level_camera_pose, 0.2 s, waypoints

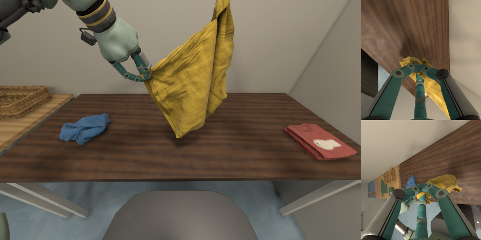R 124 -78 411, -48 69 54, 45 73 -52, 0, tips 0 -4 147, 6 3 148, -7 8 148. L -116 133 373, 22 85 48, -20 -45 87, 0, tips 0 5 148, 7 -6 148, -8 -7 148. Base. Head 0 40. Camera 1293, 0 65 76, 100 0 0
R531481353452569554545573448000t500500500i500500500m500500500 L471533343522585548480455587000t500500500i500500500m500500500 B500500500 E500500

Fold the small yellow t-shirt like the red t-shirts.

R535483348455571554534570437053t500532474i460478457m539474459 L467525341520587545499454589052t500465473i462524460m540525459
